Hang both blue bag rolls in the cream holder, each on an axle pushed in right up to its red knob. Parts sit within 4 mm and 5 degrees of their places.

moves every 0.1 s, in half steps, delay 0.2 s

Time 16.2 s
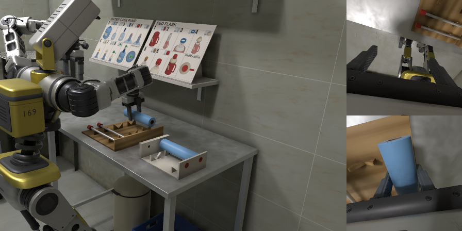C519 R457629626510599510570486571048e471559550 L386579604500600500575500434110e314527615

R543490386491500507500e574470411
R545498382490500508500e567480407
R543502381490500508500e560490403
R543504381491500507500e553494396
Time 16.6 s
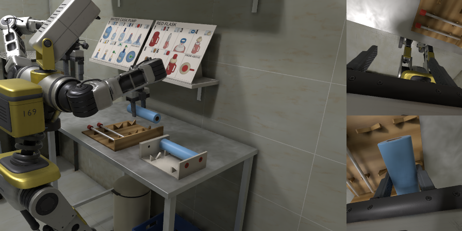C519 R465622603505600506570492571048e487552531 L386579604500600500575500434110e314527615

R543504381491500507500e545500394
R544504380490500508500e537508392
R545502382491500507500e527508388
R543504381491500507500e518512385
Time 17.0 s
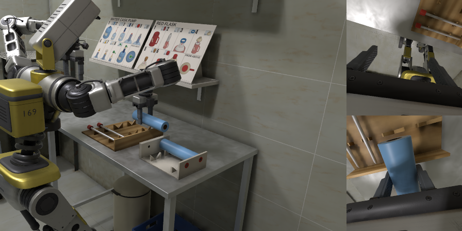C519 R474623577500600500571500571048e497552507 L386579604500600500575500434110e314527615

R543502381491500507500
R543502381491500507500
R542502387491500507500
R537504399491500507500
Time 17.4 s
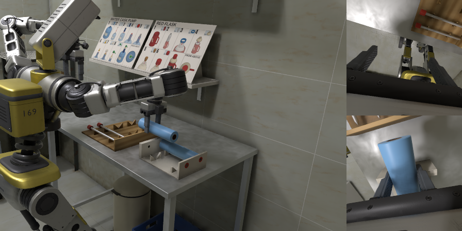C519 R483623554495600496571506570048e500555487 L386579604500600500575500434110e314527615

R529504424492500505500
R518502450
R510500476
R504500493497500501500
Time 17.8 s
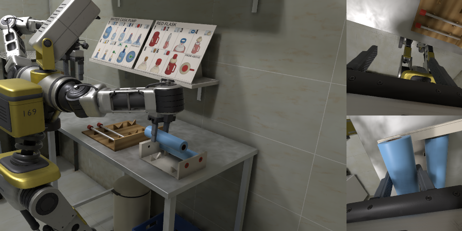C519 R490624533490599492570513570048e497562466 L386579604500600500575500434110e314527615

hold
hold
R500520500
R500542500
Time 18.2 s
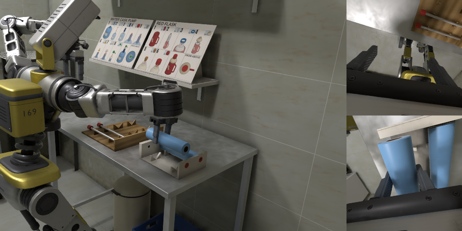C519 R491624530490599490570514570048e496563464 L386579604500600500575500434110e314527615

R500556500e504506509
R500560500e504506512
R500554500
R500542500
